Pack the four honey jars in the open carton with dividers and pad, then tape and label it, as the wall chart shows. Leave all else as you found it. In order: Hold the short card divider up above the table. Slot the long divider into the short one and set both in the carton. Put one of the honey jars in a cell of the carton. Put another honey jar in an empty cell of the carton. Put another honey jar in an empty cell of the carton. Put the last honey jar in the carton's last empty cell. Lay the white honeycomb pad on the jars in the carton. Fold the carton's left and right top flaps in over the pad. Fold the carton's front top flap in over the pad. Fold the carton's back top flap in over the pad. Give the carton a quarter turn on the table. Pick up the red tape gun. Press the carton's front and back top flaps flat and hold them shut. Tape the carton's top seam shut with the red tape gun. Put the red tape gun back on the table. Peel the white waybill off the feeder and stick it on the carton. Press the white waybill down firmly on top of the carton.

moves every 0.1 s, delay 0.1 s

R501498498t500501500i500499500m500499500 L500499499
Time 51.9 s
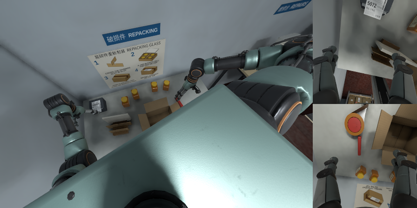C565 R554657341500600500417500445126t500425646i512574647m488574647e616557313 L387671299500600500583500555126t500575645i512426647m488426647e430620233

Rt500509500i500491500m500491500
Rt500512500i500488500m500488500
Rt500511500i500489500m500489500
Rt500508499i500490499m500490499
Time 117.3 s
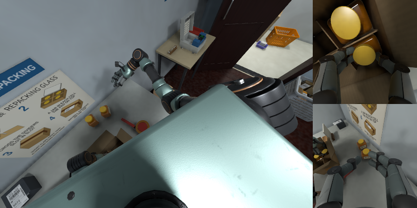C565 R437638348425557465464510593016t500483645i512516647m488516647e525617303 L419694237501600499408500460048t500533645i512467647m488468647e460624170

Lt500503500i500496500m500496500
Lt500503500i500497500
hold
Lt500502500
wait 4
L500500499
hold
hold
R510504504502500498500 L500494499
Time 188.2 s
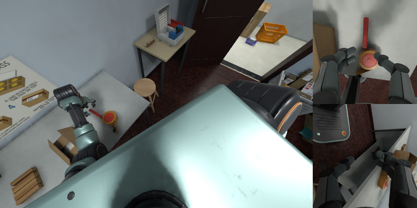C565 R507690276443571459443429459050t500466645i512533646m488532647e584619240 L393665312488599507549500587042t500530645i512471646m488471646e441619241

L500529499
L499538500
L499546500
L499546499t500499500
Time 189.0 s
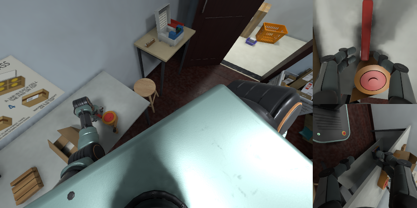C565 R507690276443571459443429459050t500466645i512533646m488532647e584619240 L392695312488599506549501587040t500529646i512472646m488472646e437618241

L500512500t500496499
L500507500t500492498i500505499m500505499
L500504499t500499500i500501500m500501500
Lt500503501i500499500
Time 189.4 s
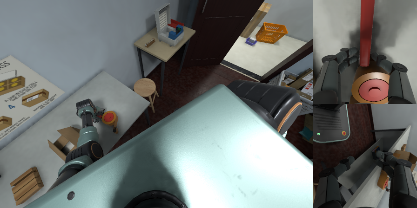C565 R507690276443571459443429459050t500466645i512533646m488532647e584619240 L392700312488599506549500587029t500522644i512476646m488476646e435617242

Li500498501
Lt500498501i500503501m500503501
hold
Lt500496500i500505500m500504500
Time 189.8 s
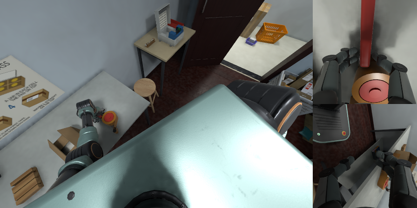C565 R507690276443571459443429459050t500466645i512533646m488532647e584619240 L392700312488599507549500587030t500524645i512477647m488477647e435617242

Lt500495500i500506500m500505500
Lt500495500i500506500m500505500
Lt500495500i500506500m500505500
Lt500495500i500506500m500505500
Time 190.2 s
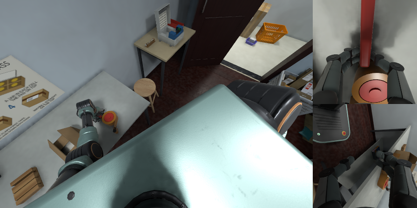C565 R507690276443571459443429459050t500466645i512533646m488532647e584619240 L392700312488599507549500587021t500519645i512482647m488481647e435617242

Lt500501500i500501500m500502500
Lt500491497i500507497m500506498
Lt500482492i500514494m500513495
Lt500475488i500519492m500518492
Lt500477489
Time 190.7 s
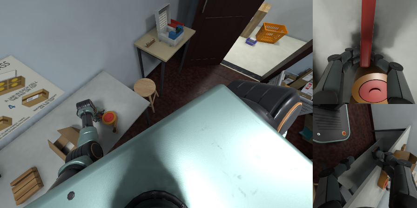C565 R507690276443571459443429459050t500466645i512533646m488532647e584619240 L392700312488599506549500587016t500517645i512484647m488484646e435617242

L500497499t500477489i500519492
L501493499
L501487499
L501478499
L500471500
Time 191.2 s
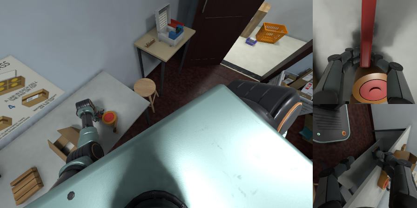C565 R507690276443571459443429459050t500466645i512533646m488532647e584619240 L392697312487599506549501587016t500517645i512484646m488484646e437618240

L500465500
L501464499
L501468499500500499500
L500473499i500517494
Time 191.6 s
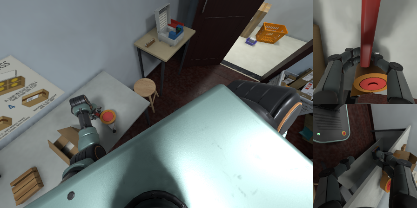C565 R507690276443571459443429459050t500466645i512533646m488532647e584619240 L392684312487599507549500587016t500518645i512485646m488484646e439619239

L500483499
hold
hold
L500498499
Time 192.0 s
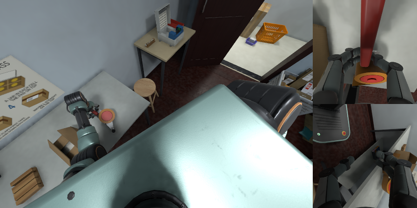C565 R507690276443571459443429459050t500466645i512533646m488532647e584619240 L392679312487599507549500587016t500518645i512485646m488484646e440619239

R499498500500501500500i500499500 L500496499
R492493504497504500500 L500488499
R482487510492508499500t500504500i500496500m500496500 L500477499
R472481516487513498500t500512500i500488500m500488500 L500465500
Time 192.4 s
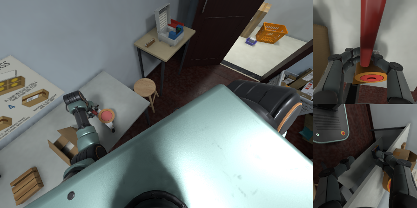C565 R503688278441569458440428466049t500466645i512532646m488532647e582620242 L392674312487599507549500587016t500518645i512485646m488484646e440619240

R466478518483516498500t500512500i500488500m500488500 L500457500
R465477518480517498500t500512500i500488500m500487500 L501452499500504497500
R466477518478517498500t500502499i500498499m500498499 L502451497500510494500
R469479517478516497500t500510497i500493498m500492498 L506457493500516491500
